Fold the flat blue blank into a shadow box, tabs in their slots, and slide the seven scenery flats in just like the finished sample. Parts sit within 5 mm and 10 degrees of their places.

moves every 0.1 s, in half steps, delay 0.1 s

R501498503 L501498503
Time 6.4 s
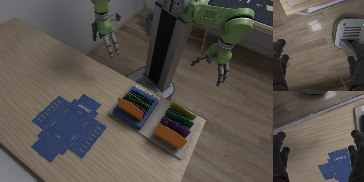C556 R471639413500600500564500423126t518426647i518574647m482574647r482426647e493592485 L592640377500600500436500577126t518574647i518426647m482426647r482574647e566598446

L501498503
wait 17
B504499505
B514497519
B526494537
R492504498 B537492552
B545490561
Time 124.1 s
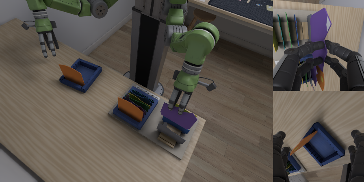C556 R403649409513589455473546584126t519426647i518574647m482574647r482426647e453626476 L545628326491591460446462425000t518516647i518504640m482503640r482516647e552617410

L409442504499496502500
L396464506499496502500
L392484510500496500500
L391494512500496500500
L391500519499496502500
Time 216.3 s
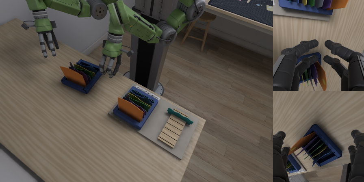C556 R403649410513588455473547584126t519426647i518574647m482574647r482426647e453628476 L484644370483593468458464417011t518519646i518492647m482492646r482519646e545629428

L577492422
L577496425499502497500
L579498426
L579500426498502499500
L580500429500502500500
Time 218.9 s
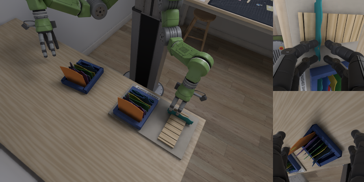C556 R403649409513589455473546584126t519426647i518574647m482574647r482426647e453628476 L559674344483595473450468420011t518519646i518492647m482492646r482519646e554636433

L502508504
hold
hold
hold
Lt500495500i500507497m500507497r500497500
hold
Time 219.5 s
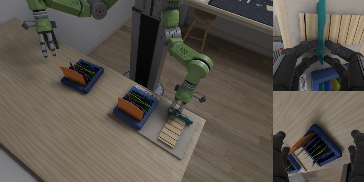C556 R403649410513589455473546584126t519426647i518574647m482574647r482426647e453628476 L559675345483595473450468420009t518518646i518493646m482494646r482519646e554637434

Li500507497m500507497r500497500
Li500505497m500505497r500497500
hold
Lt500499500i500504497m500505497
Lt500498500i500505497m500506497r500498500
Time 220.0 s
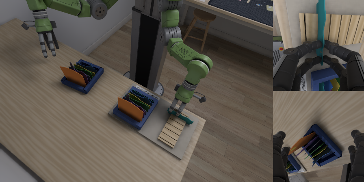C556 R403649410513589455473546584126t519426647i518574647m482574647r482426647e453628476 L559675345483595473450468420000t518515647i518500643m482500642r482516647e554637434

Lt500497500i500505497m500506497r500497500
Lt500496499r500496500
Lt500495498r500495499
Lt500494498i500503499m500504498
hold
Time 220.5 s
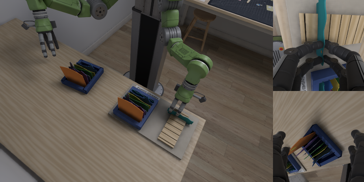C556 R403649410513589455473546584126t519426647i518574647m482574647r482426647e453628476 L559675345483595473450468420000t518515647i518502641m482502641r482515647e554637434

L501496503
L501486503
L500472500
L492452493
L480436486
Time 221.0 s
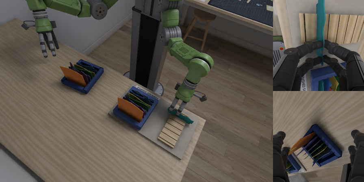C556 R403649409513589455473546584126t519426647i518574647m482574647r482426647e453628476 L559671344483595473450468420000t518514647i518501642m482502642r482515647e554635432

L464426474497498501500
L448422462496496502500
L436424455495496504500
L431428452495498504500
L425434458495498504500
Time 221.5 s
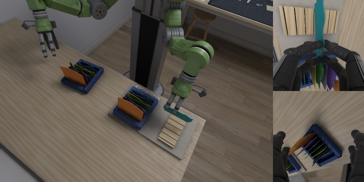C556 R403649409513589455473546584126t519426647i518574647m482574647r482426647e453628476 L546652335483594470452465419000t518514647i518501642m482502642r482515647e554629419

L418436470495496504500
L409442488495496504500
L406450509496496502500
L405460534
L407470554499498502500
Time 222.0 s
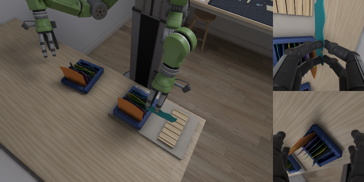C556 R403649409513589455473546584126t519426647i518574647m482574647r482426647e453628476 L522636331482592466456462419000t518514647i518501642m482502642r482515647e548624413

L413482567501496503500
L418488572
L420494576499498502500
L422498579500498500500
L424502580502498501500
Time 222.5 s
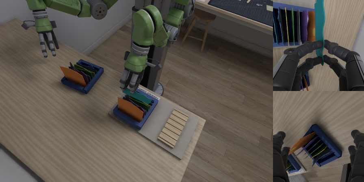C556 R403649410513589455473546584126t519426647i518574647m482574647r482426647e453628476 L499633350482592465458461418000t518514647i518501642m482502642r482515647e544624421

L424502580
Re500502500 L424504580504498500500e490484520
L426504581
L426504584503500499500
L426506584503500499500
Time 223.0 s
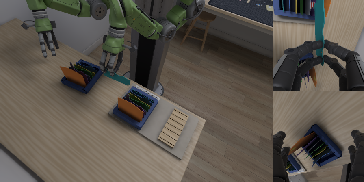C556 R403649410513589455473546584126t519426647i518574647m482574647r482426647e453628476 L478634372484593466460462417000t518514647i518501642m482502642r482515647e540622426

L427506583504498500500
L427508583504498500500
L427510583
L427512583504500500500
L429514584504498500500
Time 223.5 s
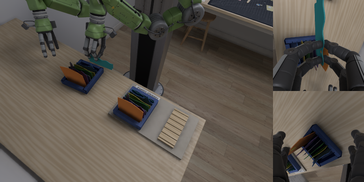C556 R403649410513589455473546584126t519426647i518574647m482574647r482426647e453628476 L458636395485593468460464415000t518514647i518501642m482502642r482515647e528619429

L430516582504498500500
L432522578
L437530574503500499500
L453540556
L470544535
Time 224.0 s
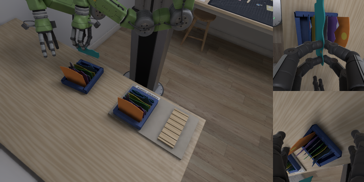C556 R403649410513589455473546584126t519426647i518574647m482574647r482426647e453628476 L439643416488594469461467414000t518514647i518501642m482502642r482515647e515620435

L489530514
L501508503
hold
L503498499
L502506501
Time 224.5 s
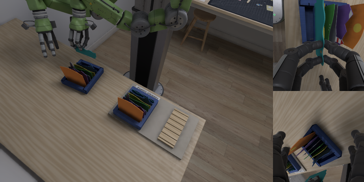C556 R403649410513589455473546584126t519426647i518574647m482574647r482426647e453628476 L436648419487595470461467414000t518514647i518501642m482502642r482515647e514623436

L503540499497502501500
L504580498493502500500
L505598499490502501500
L507594500490504501500
L506566501
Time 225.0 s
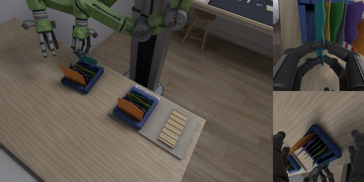C556 R403649410513589455473546584126t519426647i518574647m482574647r482426647e453628476 L437665418487593465460463416000t518514647i518501642m482502642r482515647e519634436

L503534502
L502512501
hold
hold
hold
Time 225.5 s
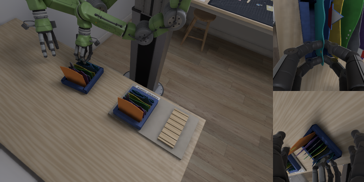C556 R403649410513589455473547584126t519426647i518574647m482574647r482426647e453628476 L437673418486592464459462417000t518514647i518501642m482502642r482515647e520635437

L504504500
L504510500
hold
hold
hold
L502506501
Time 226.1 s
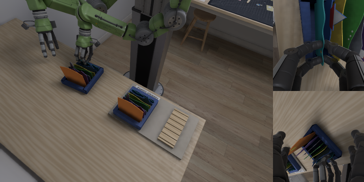C556 R403649410513589455473547584126t519426647i518574647m482574647r482426647e453628476 L437674418486592464459462417000t518514647i518501642m482502642r482515647e520636436

L503512499
L503512499
L502508501
hold
Lt500501499r500499499
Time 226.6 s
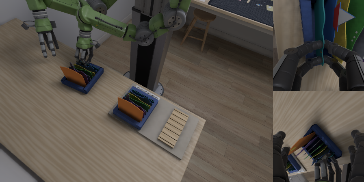C556 R403649410513589455473547584126t519426647i518574647m482574647r482426647e453628476 L437677418486592464459462417000t518514647i518501642m482502642r482515647e521637436

Lr500500499
Lt500501498
Lt500499499r500498499
Lt500496499i500502499m500502499r500495498
Lt500494499r500493498
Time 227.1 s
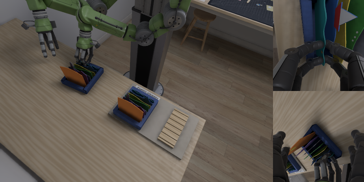C556 R403649410513589455473547584126t519426647i518574647m482574647r482426647e453628476 L437677418486592464459462417000t518517646i518502642m482503641r482517647e521637436

hold
hold
Lt500499500r500498500
Lr500497500
Lt500498500r500495499
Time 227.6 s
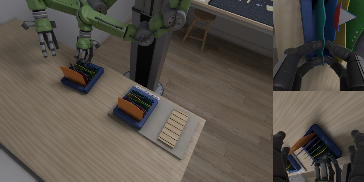C556 R403649410513589455473547584126t519426647i518574647m482574647r482426647e453628476 L437677418486592464459462417000t518516647i518501642m482503641r482517647e521637436

Lt500496500r500494498
Lt500495499r500494498
Lt500494498r500494498
hold
Lt500506500i500496503m500495503r500503500
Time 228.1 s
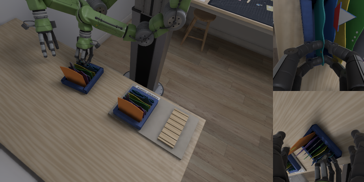C556 R403649410513589455473547584126t519426647i518574647m482574647r482426647e453628476 L437677418486592464459462417000t518514647i518501642m482502641r482516647e521637436

Lt500505499m500494503r500503499
Li500495503m500493503
Lt500503500m500496502r500502499
Lt500500501i500499500r500501500
Lm500501500r500500501
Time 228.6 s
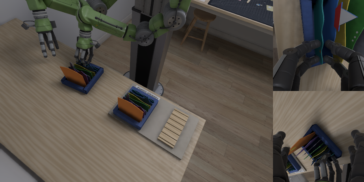C556 R403649410513589455473547584126t519426647i518574647m482574647r482426647e453628476 L437677418486592464459462417008t518520647i518496645m482495645r482519646e521637436

hold
Lr500499500
hold
hold
L503488502t500499499m500500499
L505472503
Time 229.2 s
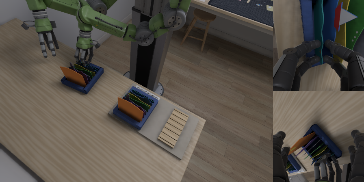C556 R403649410513589455473547584126t519426647i518574647m482574647r482426647e453628476 L437677418486592464459462417006t518519647i518497645m482496645r482518647e521636436

L505452503i500499499
L508434502m500499500
L519420500
L530414497
L543420491
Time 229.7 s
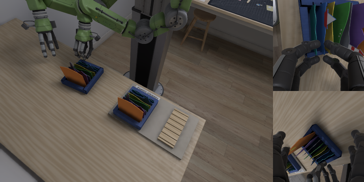C556 R403650410513588455473547584126t519426647i518574647m482574647r482426647e453628476 L440660419486592464459461417006t518518646i518496644m482496644r482518647e520631437

L554432488
L554448488
L548464489
L530480492
Le517480499
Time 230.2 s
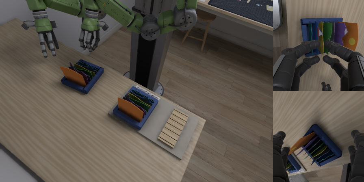C556 R403649410513588455473547584126t519426647i518574647m482574647r482426647e453628476 L452646416485592464459461417006t518518646i518496644m482496644r482518647e528626436

L503500499e507484500
Le503490499
hold
hold
hold
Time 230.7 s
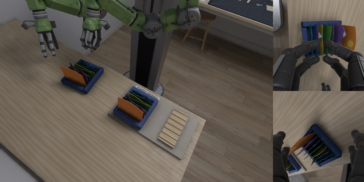C556 R403649410513589455473547584126t519426647i518574647m482574647r482426647e453627476 L452646416486592464459462417006t518518646i518496644m482496644r482518647e529624435

hold
L504500500
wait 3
Lt500503501i500497502m500497502r500503501
Lt500516505i500480507m500480507r500516504
Lt500534505i500456508m500456508r500536505
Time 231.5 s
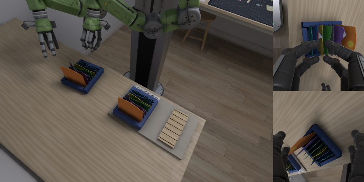C556 R403649410513589455473547584126t519426647i518574647m482574647r482426647e453627476 L452646416486592464459462417017t518523649i518490647m482490647r482522648e529624435

Lt500543501i500441502m500441502r500547500
Lt500537495i500450495m500450495r500540495
Lt500523494
Lt500510497r500510497
hold
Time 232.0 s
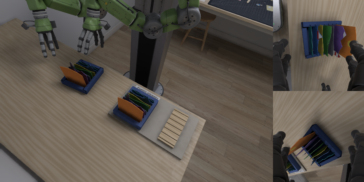C556 R403649410513589455473547584126t519426647i518574647m482574647r482426647e453627476 L452646416486592464459462417126t518574647i518427647m482427647r482574647e529624435

hold
Li500499500
hold
hold
hold
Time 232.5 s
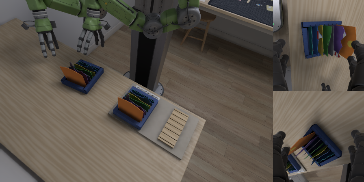C556 R403649410513589455473547584126t519426647i518574647m482574647r482426647e453627476 L452646416486592464459462417126t518574647i518426646m482426647r482574647e529624435

hold
hold
hold
hold
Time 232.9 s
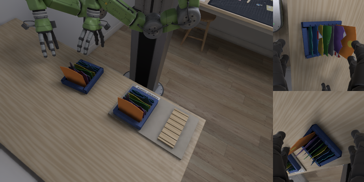C556 R403649410513589455473547584126t519426647i518574647m482574647r482426647e453627476 L452646416486592464459462417126t518574647i518426646m482426647r482574647e529624435

hold
hold
hold
hold
hold
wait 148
done
